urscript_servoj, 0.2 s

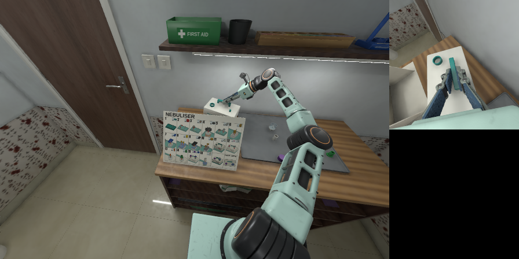R joints 39 89 105 56 -64 74 -52, 743 39 206, 27 64 -72, 92 -39 0, 13. Torso joints 389. Base. Camera 0 146 686, 69 9 -72, 13 -99 0
servoj([0.6880, 1.5595, 1.8260, 0.9848, -1.1102, 1.2968, -0.9096])
rq_move(231)
set_torso([0.389])
set_base([0.000, 0.000, 0.0000])

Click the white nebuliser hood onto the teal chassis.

servoj([0.6842, 1.5821, 1.8262, 0.9756, -1.1204, 1.3004, -0.9275])
rq_move(255)
set_torso([0.391])
